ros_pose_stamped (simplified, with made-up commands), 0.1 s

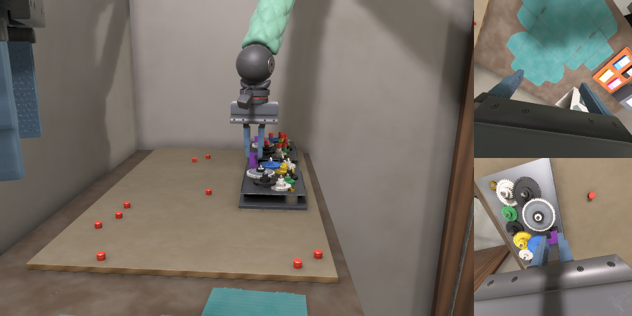R 321 -603 904, 1 0 -100, 91 -42 1, 19. L 739 -13 1094, 0 0 -100, 0 100 0, 110. Base. Camera 693 297 1153, -33 -91 -26, -94 34 0
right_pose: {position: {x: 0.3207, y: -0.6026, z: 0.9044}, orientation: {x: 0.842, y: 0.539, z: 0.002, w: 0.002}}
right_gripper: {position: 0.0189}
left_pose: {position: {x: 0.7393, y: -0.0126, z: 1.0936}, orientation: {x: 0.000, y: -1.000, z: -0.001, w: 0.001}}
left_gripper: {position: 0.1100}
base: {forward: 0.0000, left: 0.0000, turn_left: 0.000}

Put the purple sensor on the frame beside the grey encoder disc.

right_pose: {position: {x: 0.3203, y: -0.6019, z: 0.9009}, orientation: {x: 0.842, y: 0.539, z: 0.002, w: 0.002}}
right_gripper: {position: 0.0000}
left_pose: {position: {x: 0.7391, y: -0.0127, z: 1.0937}, orientation: {x: 0.000, y: -1.000, z: -0.002, w: 0.001}}
